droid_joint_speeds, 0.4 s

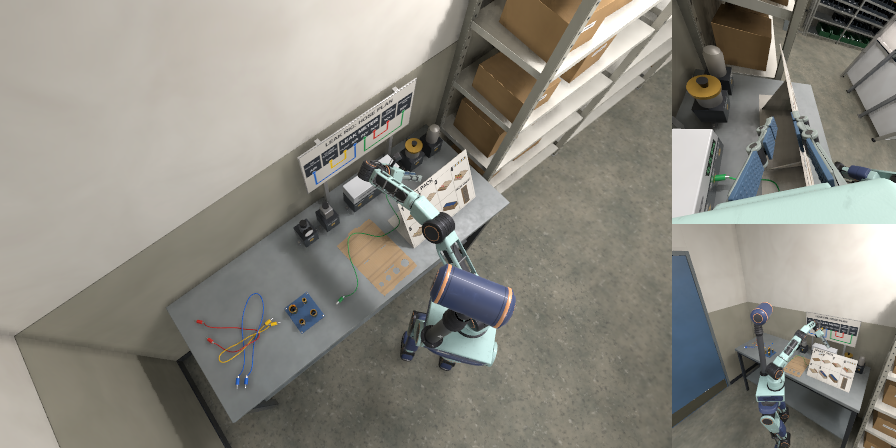R joints -44 56 27 46 -67 106 79, 542 358 1183, 44 -64 -63, -45 -77 45, 28. Torso joints 428. Base. Camera -347 354 2737, 35 16 -92, 28 -96 -6

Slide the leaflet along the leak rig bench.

[0.02, 0.11, -0.03, -0.28, 0.05, 0.17, -0.18, 0.79, 0.000, 0.000, 0.000, 0.000]
